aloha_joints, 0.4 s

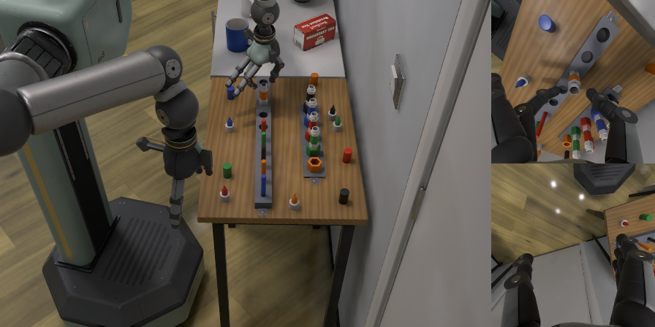R joints 139 57 -128 127 -79 23 64, 418 -300 261, 0 0 -100, 0 100 0, 126, tips 0 -75 145, 23 74 147, 0 74 147, -23 74 147. L joints 111 53 -124 120 -70 2 18, 441 280 112, -1 1 -100, 73 69 0, 41, tips 0 30 145, 23 -103 129, 0 -28 146, -23 -102 129. Torso joints 693. Base. Camera 734 -1008 1156, -18 66 -73, 97 25 -1
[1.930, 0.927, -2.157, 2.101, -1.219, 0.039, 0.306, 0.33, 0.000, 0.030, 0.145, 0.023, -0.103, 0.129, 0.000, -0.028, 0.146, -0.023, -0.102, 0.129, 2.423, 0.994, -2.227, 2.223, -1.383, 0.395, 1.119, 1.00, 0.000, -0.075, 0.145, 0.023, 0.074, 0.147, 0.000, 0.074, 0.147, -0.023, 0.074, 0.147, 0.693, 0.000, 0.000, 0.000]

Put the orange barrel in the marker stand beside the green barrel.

[1.872, 0.920, -2.170, 2.074, -1.178, -0.009, 0.286, 0.12, 0.000, 0.019, 0.144, 0.023, -0.102, 0.130, 0.000, -0.016, 0.145, -0.023, -0.101, 0.130, 2.423, 0.994, -2.227, 2.224, -1.384, 0.395, 1.119, 1.00, 0.000, -0.075, 0.145, 0.023, 0.074, 0.147, 0.000, 0.074, 0.147, -0.023, 0.074, 0.147, 0.693, 0.000, 0.000, 0.000]
